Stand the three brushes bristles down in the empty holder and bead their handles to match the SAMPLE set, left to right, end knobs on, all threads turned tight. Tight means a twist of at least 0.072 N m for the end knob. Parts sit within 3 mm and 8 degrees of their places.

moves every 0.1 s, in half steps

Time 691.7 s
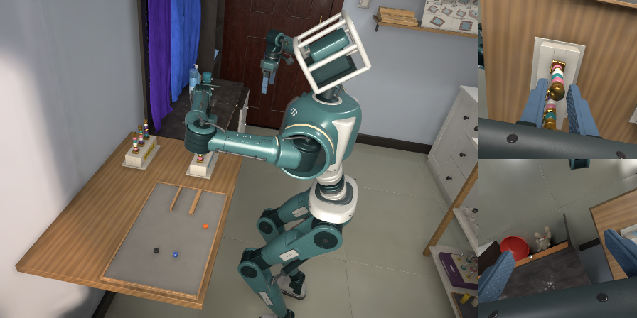C535 R546646608500600499466499406110e602620649 L478682539500600500401500511025e483628464

L500500500500396502500
L500498500498396502500
L500500500498398500500
L500500500500396500500e502490498
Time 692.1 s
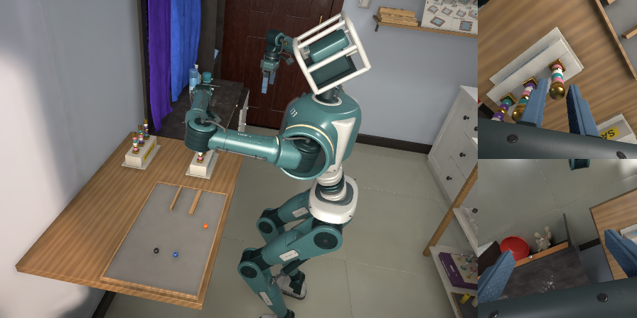C535 R546646608500600499466499406110e602621649 L478682539500600499421500438025e484626465

L500502500500396500500
L500500500500396500500
L500500500500396500500
L500500498500396500500e502486498
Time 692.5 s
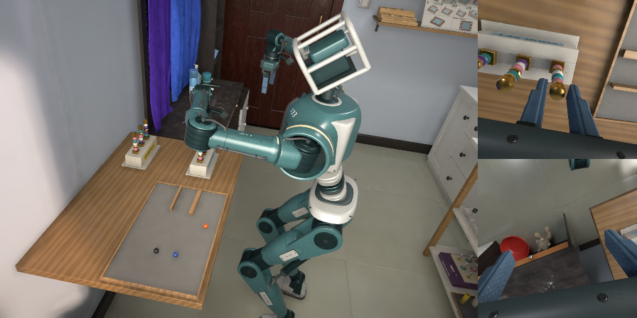C535 R546646608500600499466499406110e602621649 L478682539500600500488500401025e484625464

L500500500498396502500
L500500500498396502500
L500500500500398500500
L500500500500396500500
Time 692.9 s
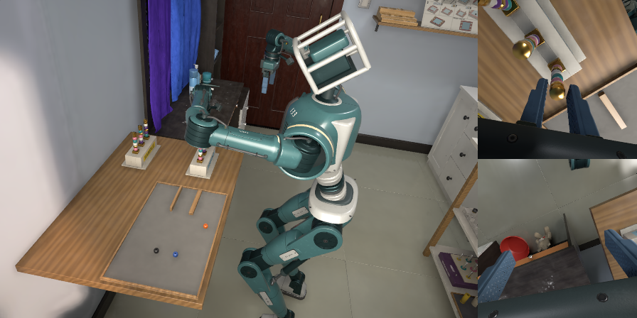C535 R546646608500600499466499406110e602621649 L478682539500600500561500421025e484623464

L500500500500396502500e502488502
L500500500500396502500
L500500500500404500500
L500500500500440500500
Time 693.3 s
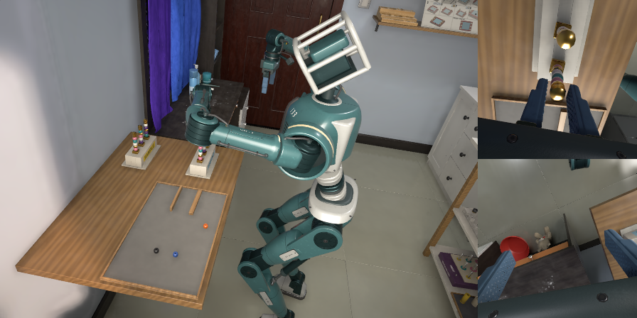C535 R546646608500600499466499406110e602621649 L478682539500600500598500481025e484621464

L500500500500478500500
hold
L500500500500500500494
hold
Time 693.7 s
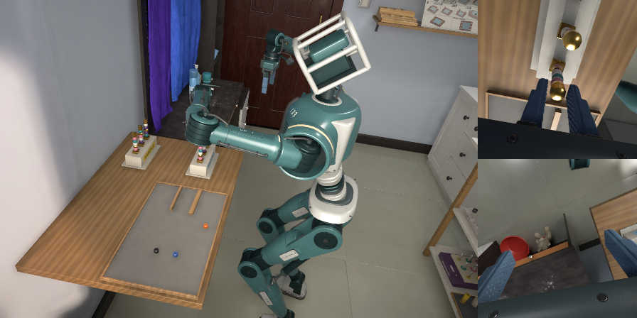C535 R546646608500600499466499406110e602621649 L478682539500600500599500485020e484621464

L500500500500502500494
L500500500500502500494
hold
L500500500500500500494
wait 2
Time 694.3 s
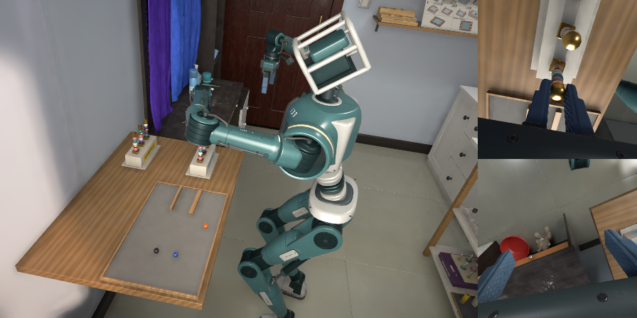C535 R546646608500600499466499406110e602621649 L478682539500600500599500485018e484621464

L500500500500542500500e500498502
L500500500500586500500
L500500500500602500500
L500500500500604498500e498510502
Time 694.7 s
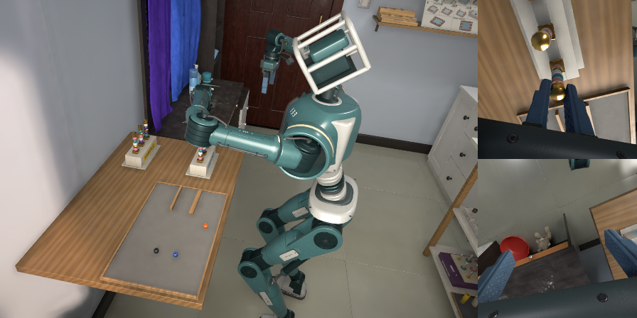C535 R546646608500600499466499406110e602621649 L478682539500600500573500431018e484622464

L500500500500604498500
L500500500500604498500
L500500500500604500500e500504498
L500500500502604500500
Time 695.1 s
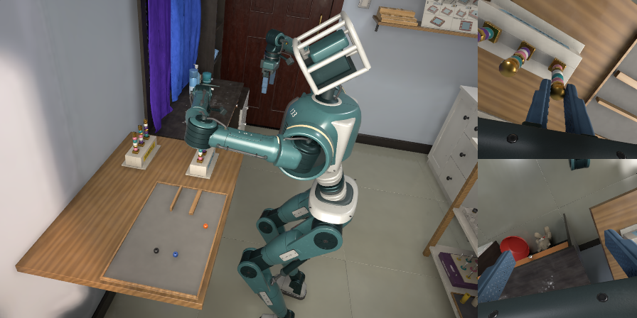C535 R546646608500600499466499406110e602621649 L478682539500600500503500400018e484624464

L500500500500604498500
L500500500500604498500e499506504
L502500500500604500500
L502500500502604500500
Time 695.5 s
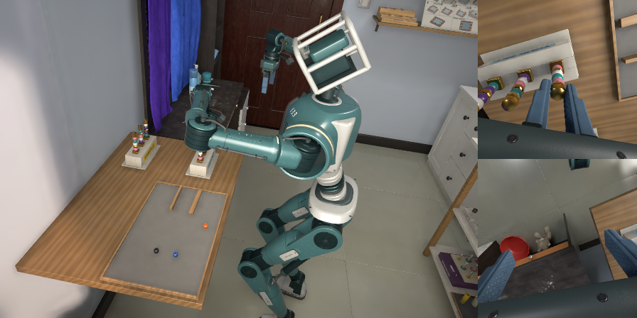C535 R546646608500600499466499406110e602621649 L478682539500600500431500427018e484625464

L500500500500604498500
L500500500500604498500e500502500
L500500500502604500500
L500500500502604500500
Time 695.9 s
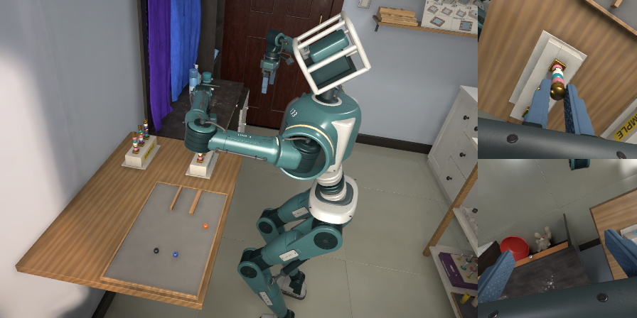C535 R546646608500600499466499406110e602621649 L478682539500600500400500497018e483627464

L500500500500604498500
L500500500500604498500e500500500
L502500500500604500500
L502500500500604500500
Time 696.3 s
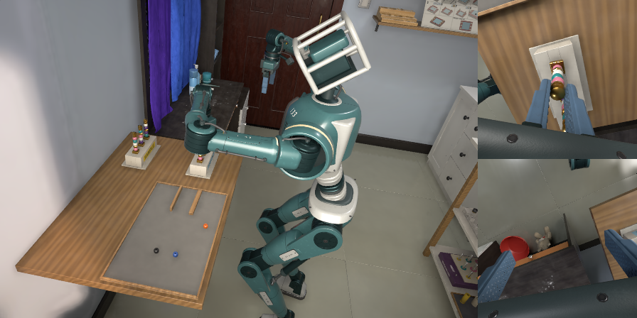C535 R546646608500600499466499406110e602621649 L478682539500600500427500568018e483628464

L500500500500604498500
L500500500500604498500e500504498
L500500500502604500500
L500500500502604500500
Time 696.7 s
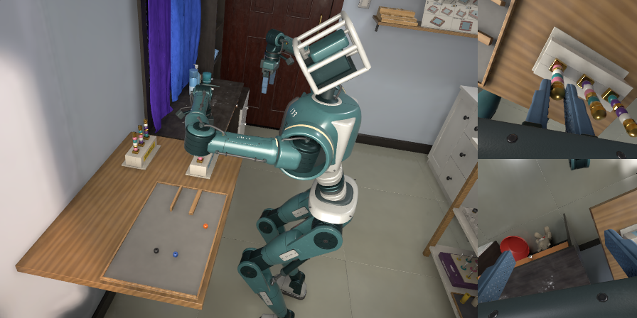C535 R546646608500600499466499406110e602621649 L478682539500600500496500600018e483630464

L500500500500604500500e500502500
L500500500500604500500
L500500500500604498500
L500500500502604498500e500502498
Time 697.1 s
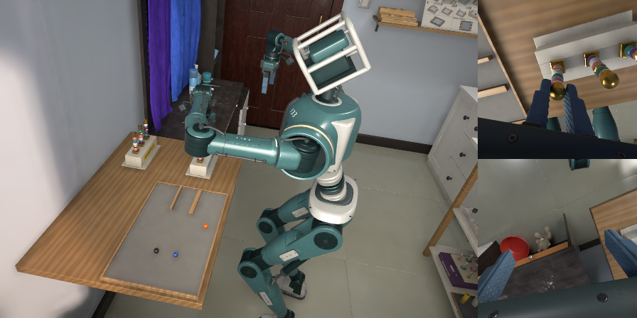C535 R546646608500600499466499406110e602621649 L478683539500600500568500574018e483631464

L500498500502604500500
L500498500502596500500
L500500500500560498500
hold
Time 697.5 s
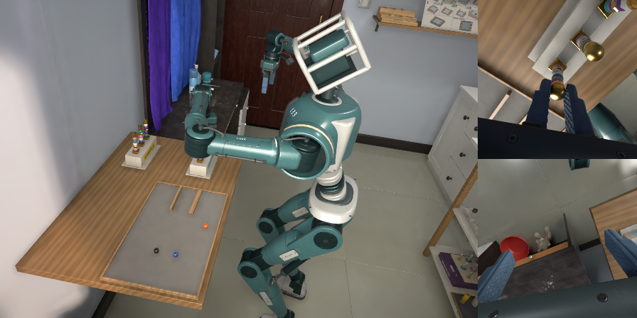C535 R546646608500600499466499406110e602621649 L478682539500600500596500527018e483631464

L500500500500504500500
hold
hold
L500500500500500500510
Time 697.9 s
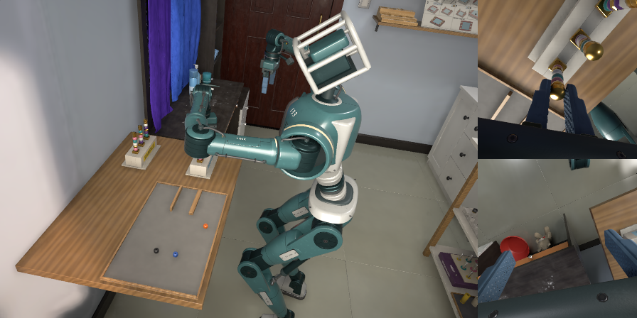C535 R546646608500600499466499406110e602621649 L478682539500600500597500526018e483632464

L500500500500500500507
hold
hold
L500500500500492500500
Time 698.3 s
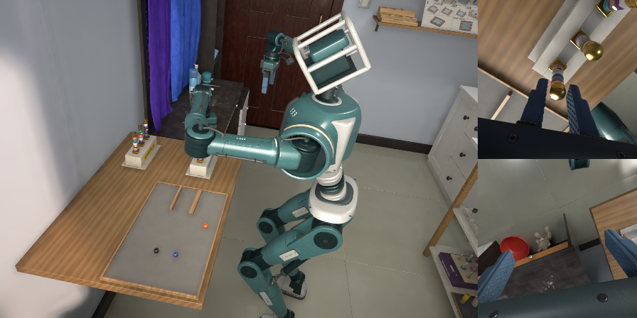C535 R546646608500600499466499406110e602621649 L478682539500600500596500527025e483632464

L500500500500456500500
L500500500500418500500e500494502
L500500500500400500500
L500500500500396500500
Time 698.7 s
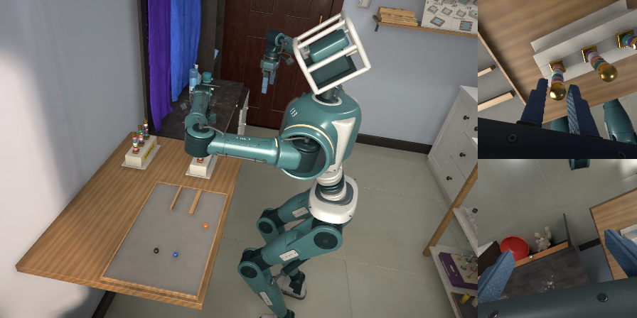C535 R546646608500600499466499406110e602621649 L478682539500600500564500577025e483631464

L500502500498396500500e500496502
L500500500498396500500
L500500500500396502500
L500500500500396502500e500494502
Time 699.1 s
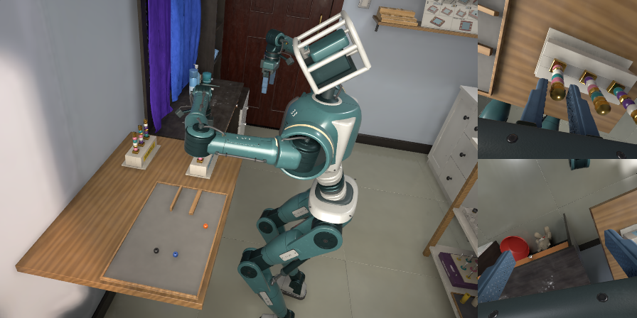C535 R546646608500600499466499406110e602620649 L478683539500600500492500600025e483630464

L500500500498396500500
L500500500498396500500e500492504
L500500500500396500500
L500500500500396502500e502488498
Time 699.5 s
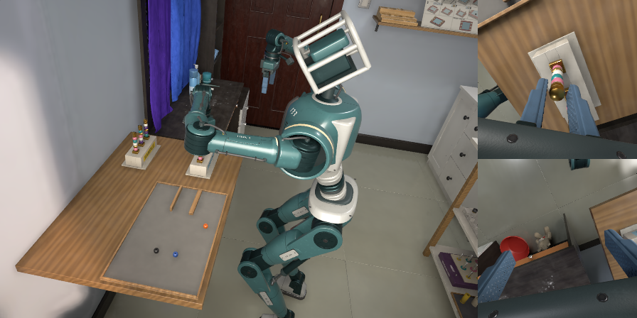C535 R546646608500600499466499406110e602620649 L478682539500600500424500565025e483629464

L500500500498396500500
L502500500498396500500
L500500500500396500500
L500500500500396502500
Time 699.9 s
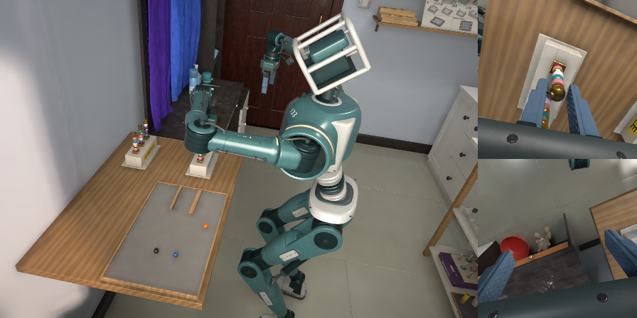C535 R546646608500600499466499406110e602621649 L478683539500600500400500492025e483628464

L500500500500396500500e500492502
L500500500500396500500
L500500500500396500500
L500502500498396500500e502490500
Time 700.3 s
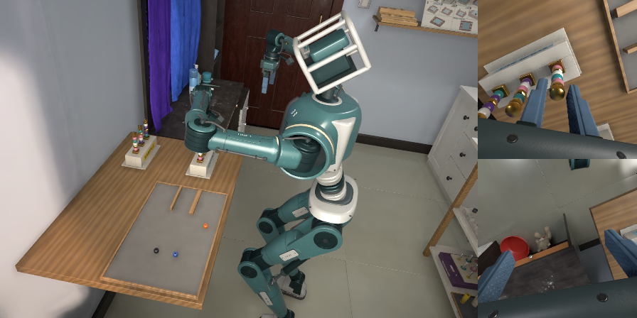C535 R546646608500600499466499406110e602620649 L478683539500600500435500424025e483627464

L500502500498396500500
L500500500500396502500
L500500500500396502500
L500500500500396500500e502488500
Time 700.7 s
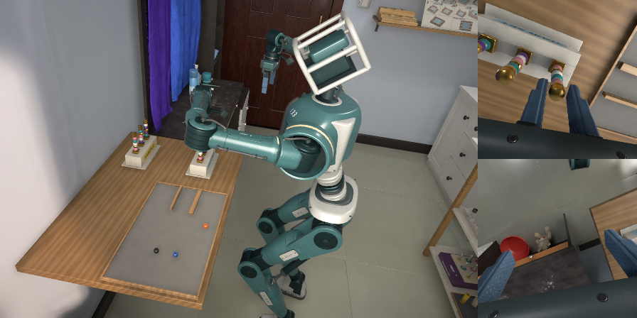C535 R546646608500600499466499406110e602621649 L478683539500600500508500400025e484625464

L500500500500396500500
L500500500500398500500
L500500500498398500500
L500500500498396500500e502486502
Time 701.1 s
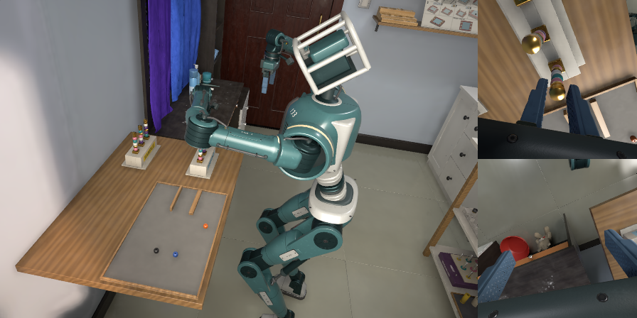C535 R546646608500600499466499406110e602621649 L478683539500600500575499434025e484623464

L500500500500396502500
L500500500500404502500
L500500500500440500500
L500500500500478500500
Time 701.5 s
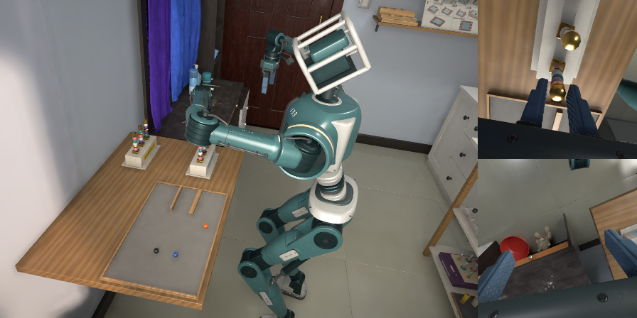C535 R546646608500600499466499406110e602621649 L478683539500600500599500484025e484621465

L500500500500496500500
L500500500500500500494
hold
hold
hold
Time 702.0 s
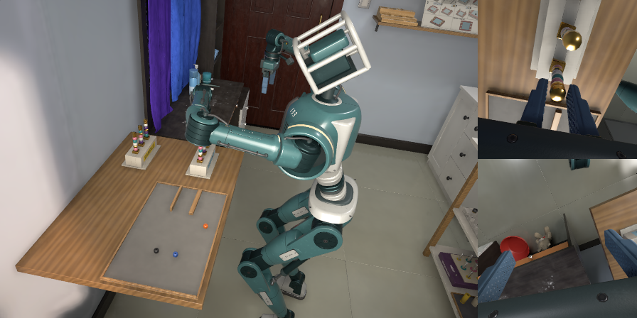C535 R546646608500600499466499406110e602621649 L478683539500600500599500485020e484621465

hold
L500500500500500500494
hold
L500500500500500500494
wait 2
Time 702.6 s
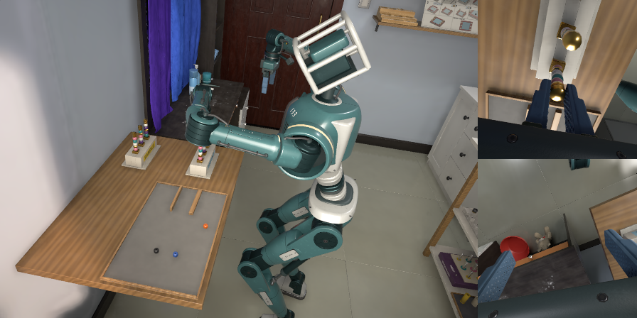C535 R546646608500600499466499406110e602621649 L478683539500600500599500485018e484621465

L500500500500544500500
L500500500500588500500e500502500
L500500500500604498500
L500500500500604498500
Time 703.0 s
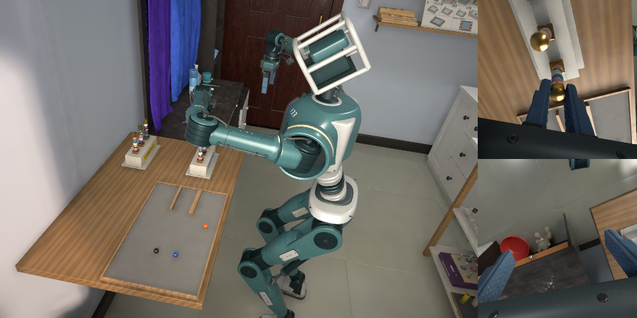C535 R546646608500600499466499406110e602621649 L478683539500600500572500430018e484622465

L500500500502604498500
L500500500502604500500e498508500
L500500500500604500500
L500500500500604500500
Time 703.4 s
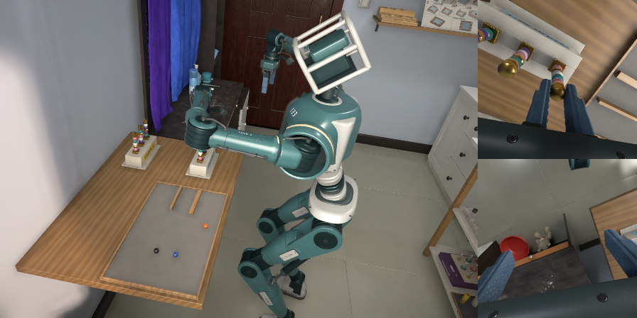C535 R546646608500600499466499406110e602620649 L478683539500600500502500400018e484624464

L500500500500604498500e500504500
L500500500500604498500
L500498500500604500500
L500498500500604500500
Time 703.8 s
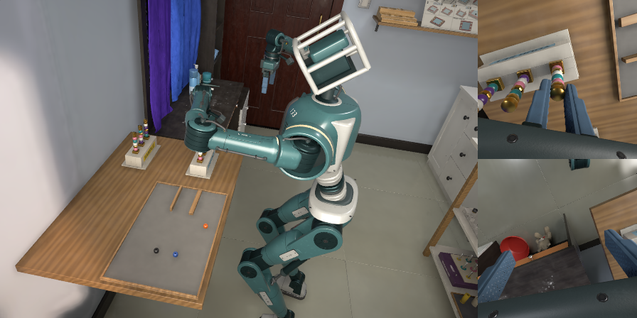C535 R546646608500600499466499406110e602621649 L478683539500600500431500428018e484626464

L500500500502606500500e500502498
L500500500502604498500
L502500500500604498500
L502500500500604500500
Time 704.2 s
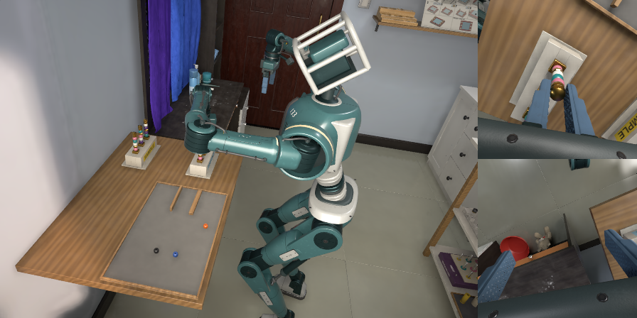C535 R546646608500600499466499406110e602621649 L478683539500600500400500498018e483628464

L502500500500606500500e500502498
L500500500500604498500
L500500500500604498500
L500500500502604500500e500502498
